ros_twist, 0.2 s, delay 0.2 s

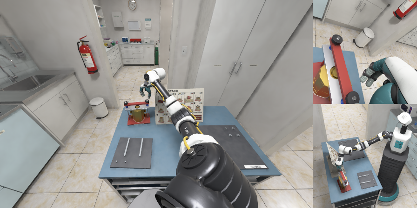R 536 -542 1107, 1 -1 -100, 100 5 1, 40, tips 15 19 124, 23 74 125, 6 74 125, -10 41 66, -22 39 59. Base. Head -51 38. Camera 47 -73 1558, 50 -61 -62, -77 -63 0

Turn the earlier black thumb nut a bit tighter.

twist: {linear: {x: 0.000, y: 0.000, z: 0.000}, angular: {x: 0.00, y: 0.00, z: 0.00}}
gripper: {position: 0.040}
thumb: {thumb_x: 0.000, thumb_y: 0.000, thumb_z: 0.000}
index: {index_x: 0.000, index_y: 0.000, index_z: 0.000}
middle: {middle_x: 0.000, middle_y: 0.000, middle_z: 0.000}
ring: {ring_x: 0.000, ring_y: 0.000, ring_z: 0.000}
little: {little_x: 0.000, little_y: 0.000, little_z: 0.000}
cmd_vel: {linear: {x: 0.000, y: 0.000}, angular: {z: 0.00}}
head: {pan: 0.00, tilt: 0.00}
